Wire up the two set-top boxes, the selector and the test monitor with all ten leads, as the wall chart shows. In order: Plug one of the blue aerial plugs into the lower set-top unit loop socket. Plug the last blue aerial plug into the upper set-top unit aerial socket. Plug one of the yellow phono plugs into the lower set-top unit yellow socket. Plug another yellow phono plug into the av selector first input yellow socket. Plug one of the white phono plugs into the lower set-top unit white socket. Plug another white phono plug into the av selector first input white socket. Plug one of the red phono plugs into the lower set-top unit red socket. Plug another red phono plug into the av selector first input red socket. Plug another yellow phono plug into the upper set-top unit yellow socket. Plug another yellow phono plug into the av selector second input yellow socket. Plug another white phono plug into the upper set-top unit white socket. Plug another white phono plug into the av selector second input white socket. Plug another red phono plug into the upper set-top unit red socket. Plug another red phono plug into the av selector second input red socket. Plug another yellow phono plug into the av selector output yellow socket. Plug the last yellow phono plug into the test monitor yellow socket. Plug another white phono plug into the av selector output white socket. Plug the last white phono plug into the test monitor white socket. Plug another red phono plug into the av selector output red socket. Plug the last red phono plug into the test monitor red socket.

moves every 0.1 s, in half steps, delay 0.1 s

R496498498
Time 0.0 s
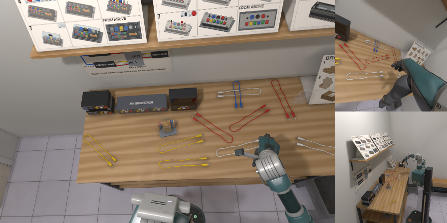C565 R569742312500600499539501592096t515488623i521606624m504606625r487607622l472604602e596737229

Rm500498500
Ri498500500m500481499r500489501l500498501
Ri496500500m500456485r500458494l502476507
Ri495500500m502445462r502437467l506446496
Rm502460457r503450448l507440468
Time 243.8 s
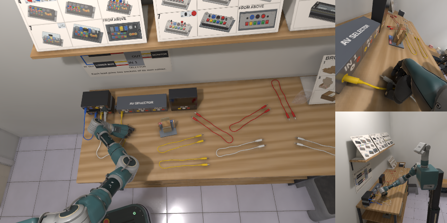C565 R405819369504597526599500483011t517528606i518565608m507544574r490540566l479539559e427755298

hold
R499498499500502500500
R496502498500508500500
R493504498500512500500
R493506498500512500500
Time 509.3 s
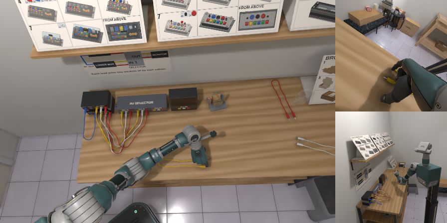C565 R522812322523596519515515402053t515500624i515593625m507543574r490541566l479540559e433764298

R497502494497500500500t500510492i500486484
R493504498493500498500t501513483i501489484
R493504498493500498500t500510485i501490491
R492504500492500500500t500510490i501490497
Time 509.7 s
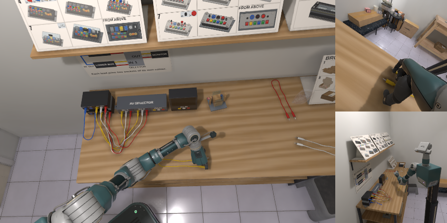C565 R521813322524596515515512402030t516515610i516576608m507543574r490541566l479540559e433764297

R492504500492500500500t501510497i502490500
R493504498490500498500t501510499i500495500
R492504497492500497500t501504500i500499500
R493504498493500498500t500502499i501495498m500500499r500500498l500500499
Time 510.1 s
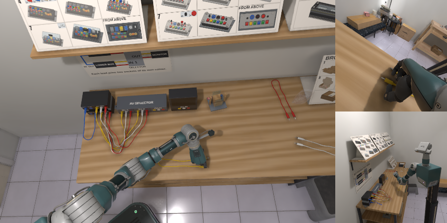C565 R520814322525597509515505401015t517525607i517567608m507543574r490541566l479540559e433764298

R493504498493500498500t499495500i500498500m499500500r500499500l500499500
R493504498494500500500t500501500
R495504497494500500500t500503499i500498500
R497502497t501512496i502490496m500500498r500501498l501501498
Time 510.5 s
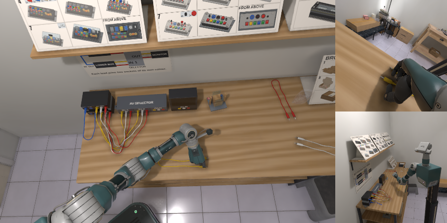C565 R519816322525597504515500401014t517525606i518565608m506543574r490540566l478539559e433764298

R499502499t501503500i500501500m500500501r500501500l501500500
R499504499l500500501
R497504497t500497502r500500501
R499506496
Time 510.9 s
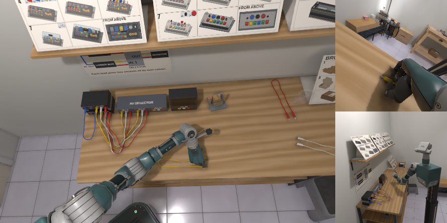C565 R518817322525597504515500401010t518529606i518565607m506543575r490540566l478539559e433764298

R500506497
R499504499
R499502499
hold
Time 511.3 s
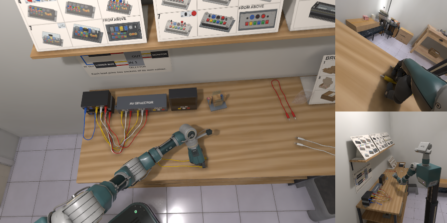C565 R518818322525597504515500401011t517528606i518566607m506543575r490540566l478539560e433764298

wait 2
R500500497
R499504496
R497506497
R497508497
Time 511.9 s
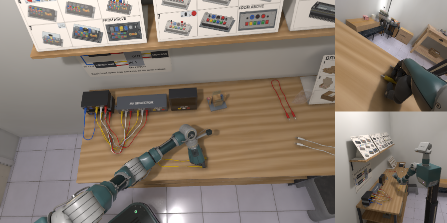C565 R519819321525597504515500401011t517528606i518566607m506543575r490540566l478539560e433764297

R499510499
R499510499
R497498497
hold
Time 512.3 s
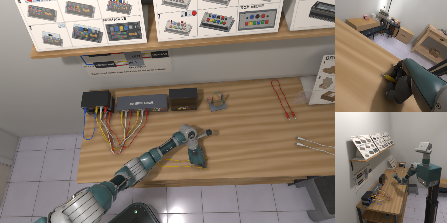C565 R518820322525597504515500401010t517529606i518566607m506543575r490540566l478539560e433764297

R500498497
hold
hold
hold
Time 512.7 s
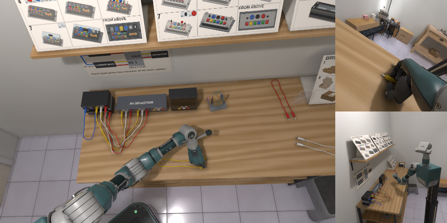C565 R518820322525597504515500401011t517529606i518566607m506543575r490540566l478539560e433764297

Rt500503500i500498500
R499500499t500505500i500495500
hold
Ri500495500
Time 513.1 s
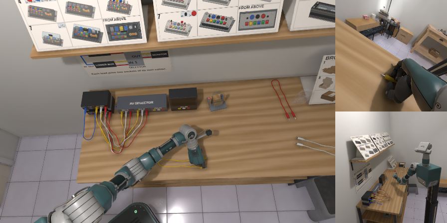C565 R518820322525597504515500401006t517532606i518563608m506543575r490540566l478539560e434764297

R499500496i501495500
Rt500501500i501495500
Rt500502500i501495500
Rt500499500i500499500
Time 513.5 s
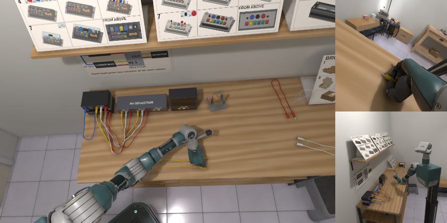C565 R518820322525597504515500401002t518533606i519558608m506543574r490540566l478539560e433764297

Rt501507497i501493496m500501498r500500498l501500499
R499490499t502514492i503487491m500500497r500500497l501500497
R497474500501498499500t502516491i503486490m500500497
R486454505503492500500t502514493i503486492m500500497r500500497l501500497
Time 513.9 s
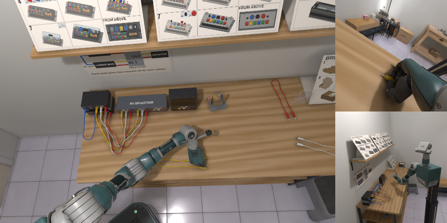C565 R518819322525597504515500401000t518535605i519556607m506543572r490540564l479539558e433764297

R468444512506482500500i503487493m500500497r500500497l501501497
R442452528511466503500t501509496i502491496m500500497
R416468541515450508500m500500497r500500497l500500498
R403478547516440509500t501510495i502489494m500500497l500500498
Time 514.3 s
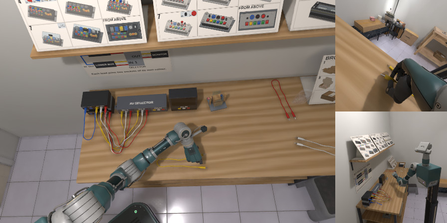C565 R509809326522597514533506406000t518536606i519556608m506543568r490540561l479540554e419768294

R398480548516438509500t501512494i501488493m500500497r500501497l500500498
R398480551516436512500m500500497l500501498e438516461
R399482553515436516500t502511494r500501498e451512466
R402490556512438516500m500501498r500501498l500501499e462506475
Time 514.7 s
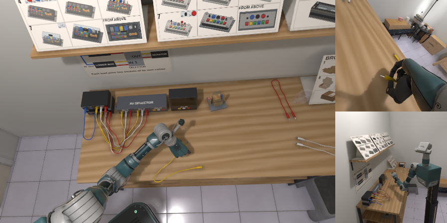C565 R487804338504595530570519432000t517536606i522555608m506543565r490541558l479540552e404772286

R399496561510438518500e471502483
R399506567509436519500
R401514570506438519500m500501499r499502499l500501500
R414520566505446517500
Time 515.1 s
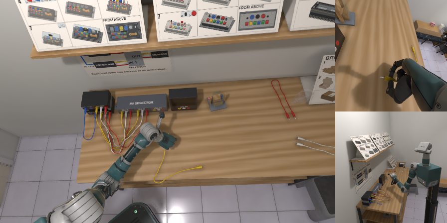C565 R465805352477592532590532471000t517536606i523555608m506544563r490542556l478541551e399772283

R430522557502456514500
R451518541502468511500
R469512528501480507500
R485506513501490504500t504511494
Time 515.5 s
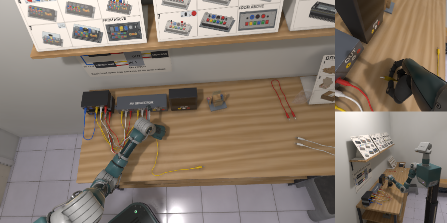C565 R451809364461589523591541498000t517536606i523555608m506545562r490543556l478542551e399771286

Rt504508496i498492495
Rt503504497i497495497
R499498496
Ri499496497
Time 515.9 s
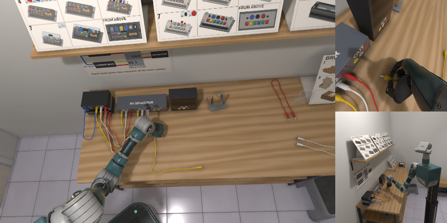C565 R450810365459588522591542501001t519535606i519556608m506545562r490543556l478542551e399771286

Rt501505498i500496498
hold
R501500504
R500504521497502500500
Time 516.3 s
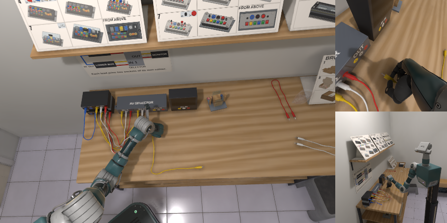C565 R450810365459588522591542501001t519535606i518556608m506545562r490543556l478542551e399771286

R501508540
R501512555494504500500
R500512559
R500508557497502500500t500505498
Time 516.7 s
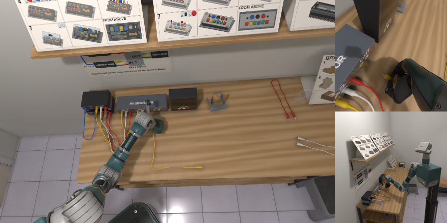C565 R450812375459589520591542498001t519535606i518556608m506545562r490543556l478542551e403767296

R499506544499502499500t500506497i501494497
R500502530t500507497i501493496
R499500517t501504498i501496497
Ri501496498
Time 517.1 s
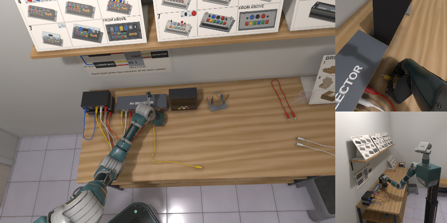C565 R450814384460589520591542497001t519535606i519556608m506545562r490543556l478542551e405763302

hold
R500498497t500504498
hold
hold
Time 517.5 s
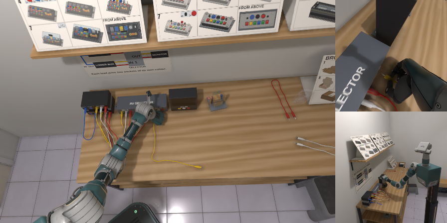C565 R450814385460589520591542497001t519535606i519557608m506545562r490543556l478542551e405763302

hold
hold
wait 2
R500498503504494502500
R501500507510488502500
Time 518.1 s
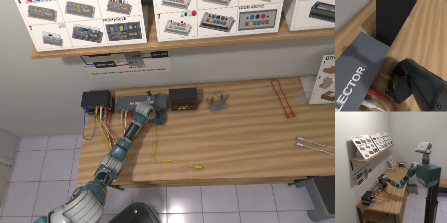C565 R450814385459589520591542498001t519535606i519557608m506545562r490543556l478542551e406763302

R501500510
R500498508
R498496510
R498498507
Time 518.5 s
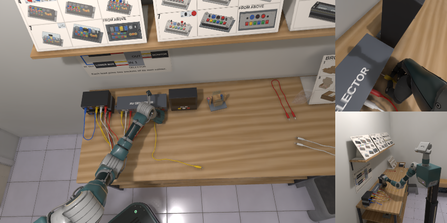C565 R450814388458588521590542503001t519535606i519557608m506545562r490543556l478542551e407763303

R498498507
R500496508t501505498i501494496
Rt501506498i501493496
R500498503t501507497i501492495
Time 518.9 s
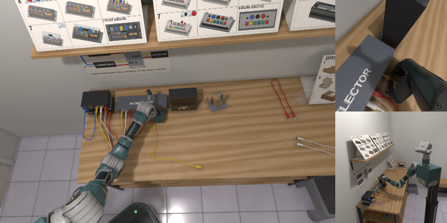C565 R450814389458588521590543503001t518535605i519556608m506545562r490543556l478542551e407762304

Rt502508496i502491495
Rt502509496i502490495
Rt502511495i502489494
R500498492i502489493
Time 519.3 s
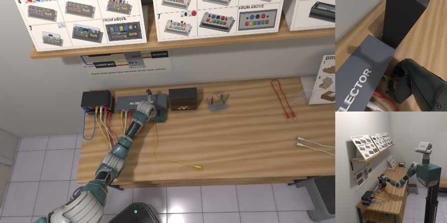C565 R450814389458588521590543503001t518535606i519556608m506545562r490543556l478542551e407762304

R501498477t502512495i503488493
R502496460t501510496i502489494
R501492450t500506497i501493496
R501488448500502500500t500505498i501494497
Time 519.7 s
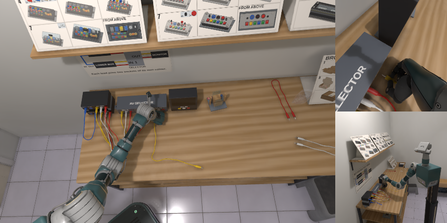C565 R450813383458588522591542503000t518535606i519556608m506545562r490543556l478542551e405765299

R501488450499504501500
R502488460
R502492472500502500500
R499494484
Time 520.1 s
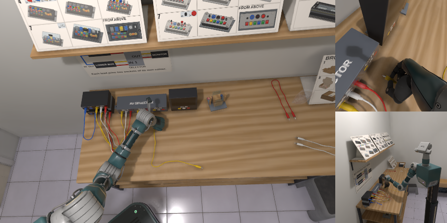C565 R451811374458588522591543501001t518535606i518556608m506545562r490543556l478542551e402768293

hold
hold
hold
R499502514500498500500
R497508532500496500500
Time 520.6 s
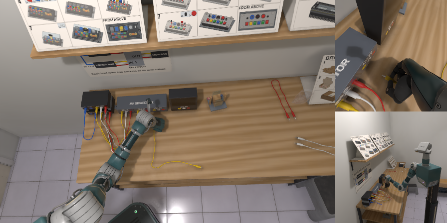C565 R451811374458588522590543501001t518535606i518556608m506545562r490543556l478542551e402768294

R496508544
R496506547501498499500
R498502537
R499500523
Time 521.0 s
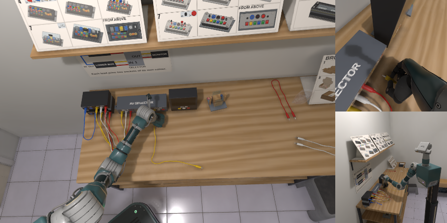C565 R450813384458588521591542503001t518535606i518556608m506545562r490543556l478542551e405764300

hold
R500498500
Rt500505498
hold
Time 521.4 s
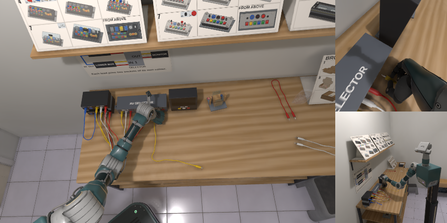C565 R450813386458588522591542503001t518535606i518556608m506545562r490543556l478542551e406764301

hold
R499496501
R500496506
R500496508
